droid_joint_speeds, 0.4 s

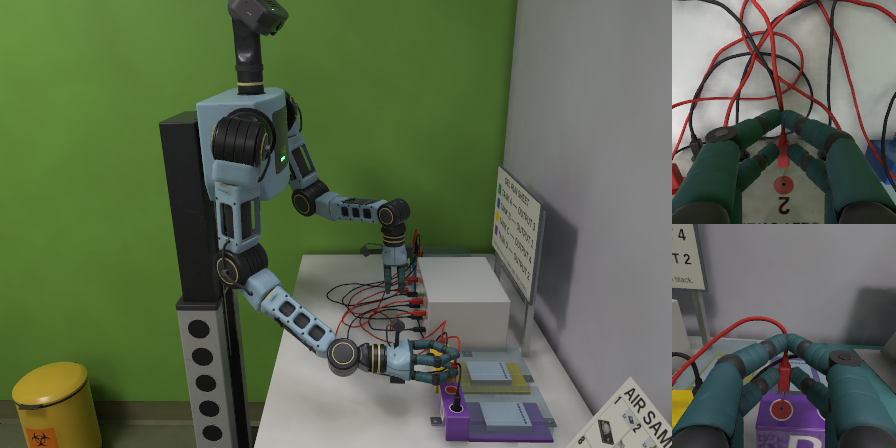R joints -11 -8 30 79 121 -37 -45, 494 -339 130, 100 1 -3, 1 -100 7, 0, tips 18 -2 130, 19 7 131, -19 11 130, -19 -11 130. L joints 14 5 -39 91 11 -97 -50, 400 53 98, 2 1 -100, 0 100 1, 0, tips 18 3 130, 19 -8 131, -19 -11 130, -19 11 130. Torso joints 856. Base. Camera 323 -1250 763, -6 94 -34, 100 5 -2

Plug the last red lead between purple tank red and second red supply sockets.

[0.07, -0.01, 0.06, -0.17, 0.04, -0.09, -0.11, 1.00, 0.000, 0.000, 0.000, 0.000, 0.000, 0.000, 0.000, 0.000, 0.000, 0.000, 0.000, 0.000, 0.09, -0.03, 0.02, -0.13, 0.03, 0.03, -0.04, 1.00, 0.000, 0.000, 0.000, 0.000, 0.000, 0.000, 0.000, 0.000, 0.000, 0.000, 0.000, 0.000, 0.000, 0.000, 0.000, 0.000]
